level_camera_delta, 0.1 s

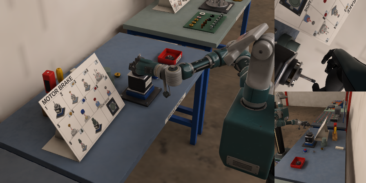R 0 823 1412, -19 14 97, -98 -7 -19, 38, tips 15 11 114, 15 83 115, 7 44 74, -10 40 66, -22 39 60. Base. Camera 1803, -1 57 82, 100 2 0

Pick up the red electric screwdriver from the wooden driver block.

R479477482486504501501i500500500m500500500r500500500l500500500 B500500500
